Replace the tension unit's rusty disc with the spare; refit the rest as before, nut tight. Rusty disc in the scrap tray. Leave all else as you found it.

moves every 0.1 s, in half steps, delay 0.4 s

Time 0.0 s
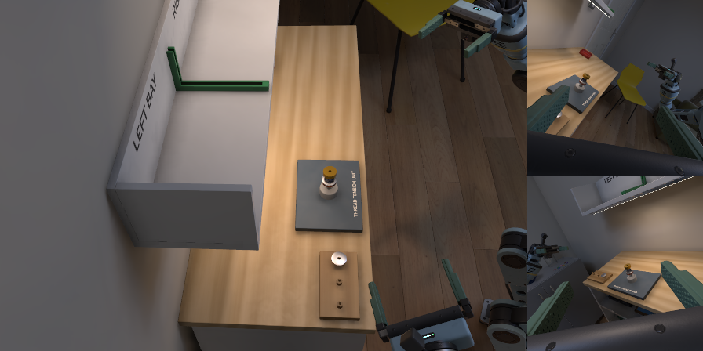C552 R589690487424506436437512577110e672751527 L548696351489507599593464512110e619734286

hold
B503499505
B510497517
B520495533
B530492547
B538491559
B543490566
B544490569
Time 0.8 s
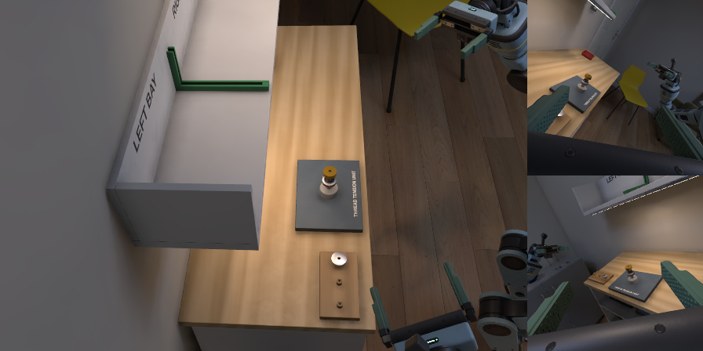C552 R584690486426506433434512574110e669751528 L548696348486507599592464515110e620734286

B542490568
B538491562
B532492552
B524494538
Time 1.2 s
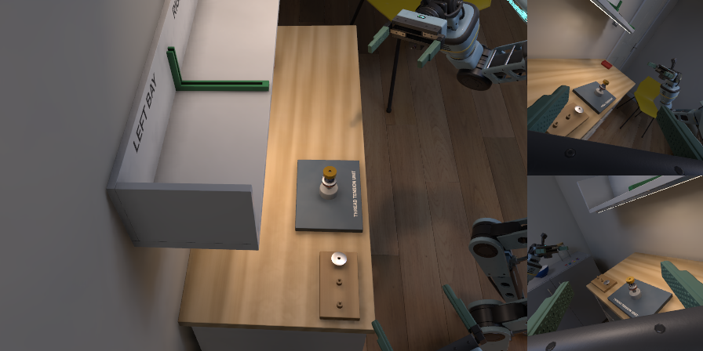C552 R557690477439506421422512561110e636751533 L546696335468507595588464532110e628734286

B514497522
hold
hold
hold
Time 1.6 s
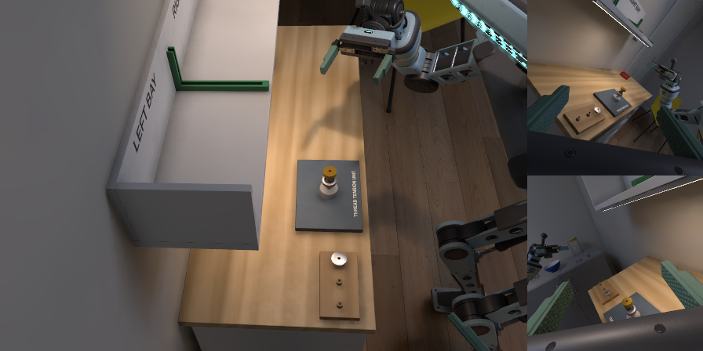C552 R533690463454507412412512547110e598751533 L547696322452507588581464547110e637734288

hold
hold
hold
hold
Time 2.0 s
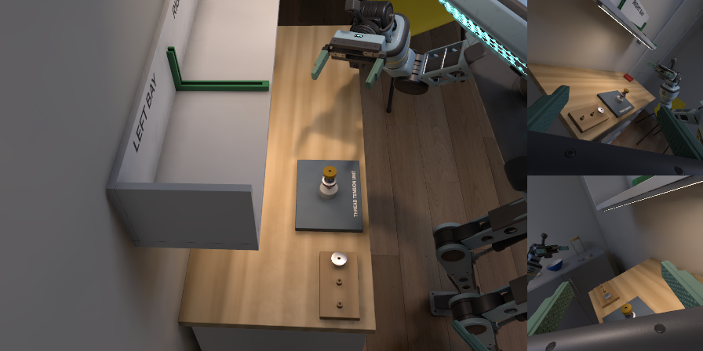C552 R530690461456506410411512545110e591751531 L548696320450507587580464549110e638734289

R497504493507502495460 L486518507496502499460
R494510489514504491460 L469538518494504501460
R492516482521508486460 L451558526489504502460
R491522477527512481460 L441572536487506501460
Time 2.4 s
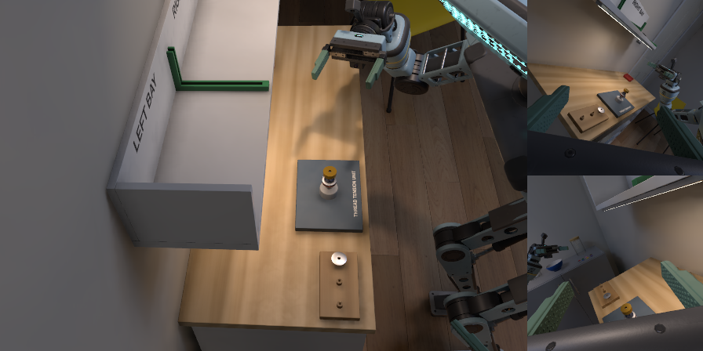C552 R530690461456506411411512545110e591751531 L548696320450507587580464549110e638734289

R491524475529512480468 L438578548483508502462
R491524475531512480500 L440576556481508502500
R491524477531512480500 L448570570481508502500
R493522478531512480500 L456560580479508502500
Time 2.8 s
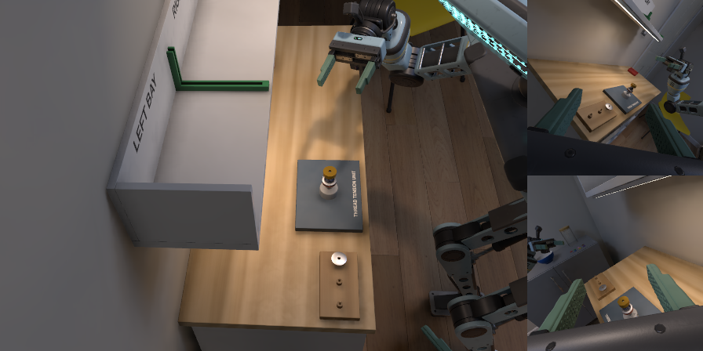C552 R529693458453521414414514550070e587747534 L540706325453512587581467548073e636733288

R493522478531510480500 L468544581473510502500
R493522478531512480500 L479530577469514503500
R493522478529512480500 L487520577464516504500e442470493
R493520478529512480500 L494512581464514504500e436482504
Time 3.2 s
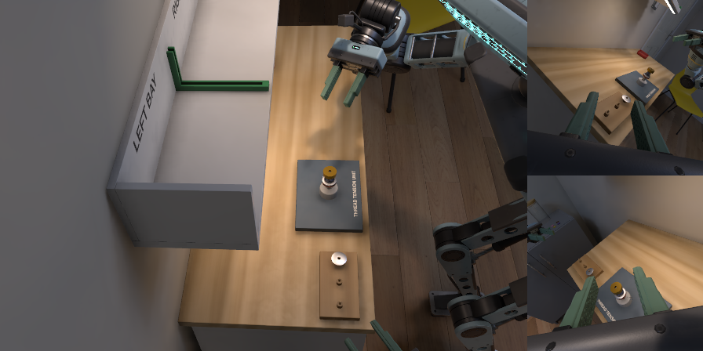C552 R527698452451546426422514561045e576735535 L528722338458523588585475547042e627730286

R495520478531510478500e454436467 L501506586465514502500
R497520479531510478500e462422479 L505502587465514502500
R495522478528512477500e467422481 L504498573471512504500
R495524476526512475500e471426475 L504494554481508504500
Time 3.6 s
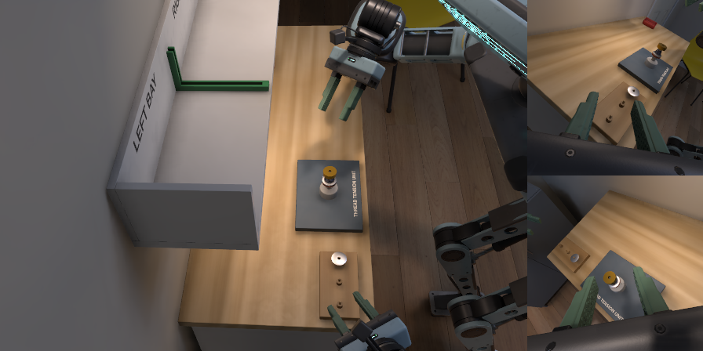C552 R525703447455568443429511570045e565724529 L524728355467543584590488542042e615724284

R495526474524512473500e472428467 L504496528491504502500
R495524474524512475500e476430462 L502498509
R497526477524512475500e480434459 L502500500500500500500
R498528479524512473500e483440455
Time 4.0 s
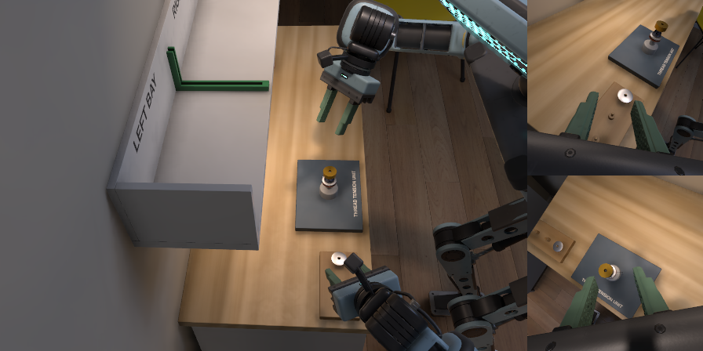C552 R524708442464586463437507577045e556709523 L525729372473560575594499534042e600723288

R498538479524512473500e486450454
R498546479522512474500e488458452
R499544485517510479500e493470466
R500536492511512486500e497474477
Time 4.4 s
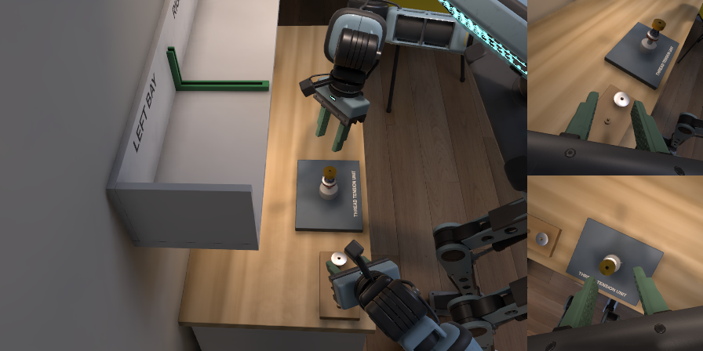C552 R523713437481597483445504584045e551694515 L526728374474562574594501533042e596724290

R500522498506538493500e500474490
R500506500500568498500
R500500500498582500500
R500498500500584500500
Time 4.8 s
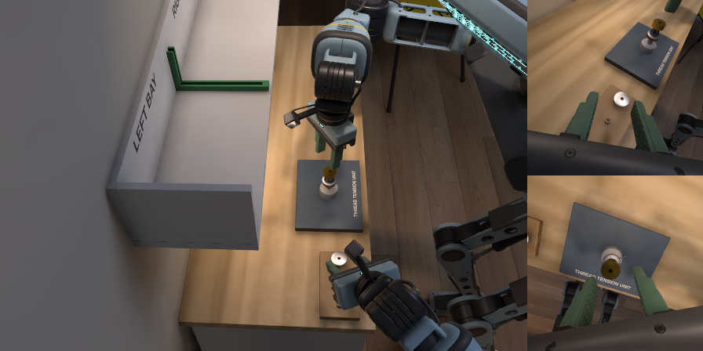C552 R523722433498600499453500588045e548685506 L526728374474562574594500533042e596724290

R500500500500584502500
R500500500500580502500
R500500500500550500500
R500500500500518500500
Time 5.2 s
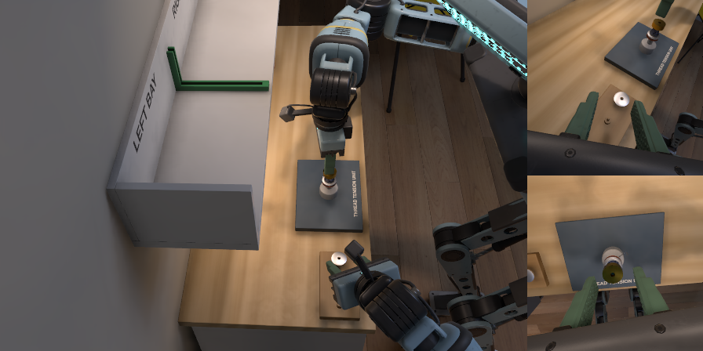C552 R523724433500600500501500600045e548681505 L526728374474562574594500533042e596724290

hold
hold
R505518497
R508536493500498500500
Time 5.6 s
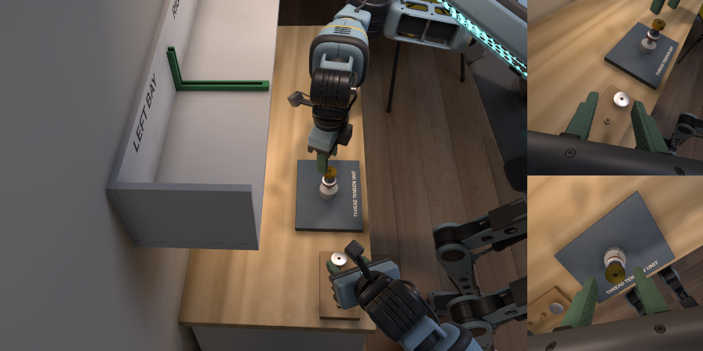C552 R523724433500600500545500589045e548681505 L526728374474562574594500533042e596724290

R507544495
R505540497
R502528498
R502514500
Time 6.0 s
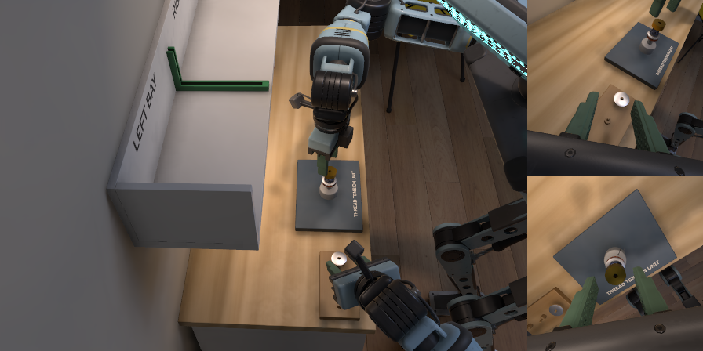C552 R523727432500600500545500589045e548681505 L526728374474562574594500533042e596724290

hold
R500502500
R500500500500500500460
R500500500500500500460
